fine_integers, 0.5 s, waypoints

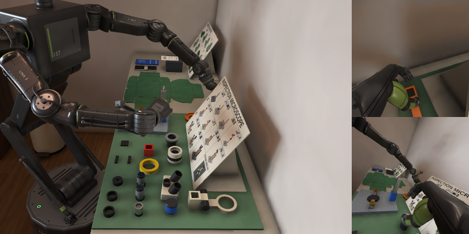R 534 -3 196, -32 50 -81, 8 86 50, 50, tips 15 14 124, 24 79 125, 7 79 125, -10 40 66, -22 39 60. L 659 378 70, 19 -49 -85, -86 -50 10, 52, tips 15 -13 124, 24 -80 125, 6 -80 125, -10 -40 66, -21 -39 60. Base. Camera 998 -788 778, -37 76 -54, 88 47 6
53436,-325,19559,119,-27094,-7453,5046,1499,1380,12427,2367,7905,12486,659,7947,12515,-1009,4035,6608,-2160,3869,5961,65867,37754,7010,23794,-13235,5955,5167,1524,-1328,12436,2359,-8011,12549,597,-7980,12533,-988,-3999,6624,-2104,-3928,5987,0,0,0

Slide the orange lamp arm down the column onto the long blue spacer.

53443,-327,19550,119,-27096,-7452,5046,1490,1308,12430,2363,7991,12485,653,8032,12514,-1010,4037,6624,-2137,3871,5963,65421,38177,3259,23749,-13344,5904,5157,1538,-1314,12435,2366,-7976,12558,596,-7996,12537,-999,-3994,6524,-2158,-3932,5994,-5,-2,1
